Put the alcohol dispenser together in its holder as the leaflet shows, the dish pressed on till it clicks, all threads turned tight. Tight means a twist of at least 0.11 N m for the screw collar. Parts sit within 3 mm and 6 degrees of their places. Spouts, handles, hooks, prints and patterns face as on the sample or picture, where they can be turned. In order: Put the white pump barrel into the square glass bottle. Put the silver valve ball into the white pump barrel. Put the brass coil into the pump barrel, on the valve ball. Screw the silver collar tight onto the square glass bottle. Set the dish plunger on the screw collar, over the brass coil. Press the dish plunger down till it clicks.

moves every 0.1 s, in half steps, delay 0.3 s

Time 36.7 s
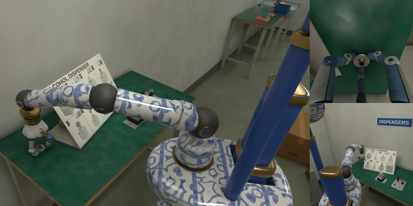C535 R397694429500600500410500456035t500475646i522513646m477513646e471607404

R515456493500496500500
R528440485500490500500
R555440476500484500500t500512495i486492494m516491493
R577452466500478500500t500514494i484491492m518490491
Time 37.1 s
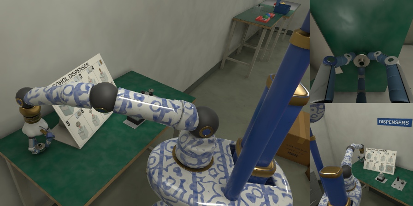C535 R398691429500600500410500456035t500475646i522513646m477513646e472605403

R591462459499472498500t500515493i482490491m520489490
R597470461499470498500t500516493i481489490m520488489
R600474473501468497500m520488490e563420474
R601474490501466497500i480489490e565426489
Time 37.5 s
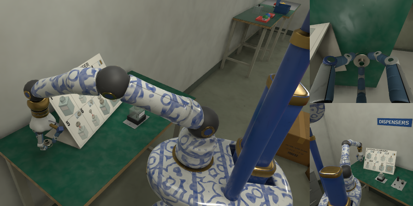C535 R411679423499600500417499444035t500475646i522513646m477513646e480586395

R598472513499464498500e563432509
R595472536501464497500
R587474553501466497500
R579474563501466497500
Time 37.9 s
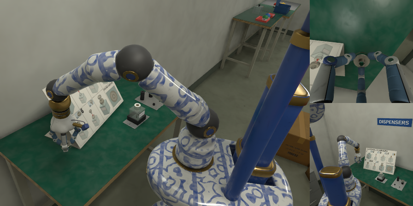C535 R432673418499600500433499425035t500476646i522513646m478513646e494567390

R573474575501466497500
R567476582501468497500
R564478585499470498500
R562478584499472498500
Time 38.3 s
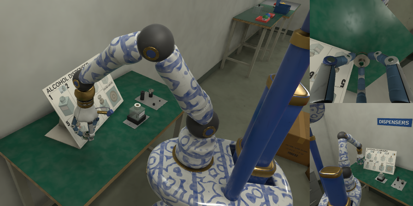C535 R451667430499600500455499411035t500476646i522513646m478513646e507555397

R560478585502472499500
R561478587502472499500
R560476585502472499500e521492528
R559476583502470499500
